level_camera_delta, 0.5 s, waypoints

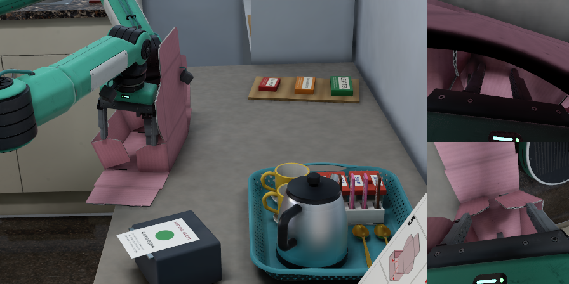R -197 575 1340, -8 99 12, -98 -10 16, 100. L -165 645 1497, 1 100 0, -6 0 -100, 44. Base. Camera 1460, -1 41 91, 100 3 0

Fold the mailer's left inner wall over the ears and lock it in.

R506511499499500499483 L500520501501500500501 B500500500
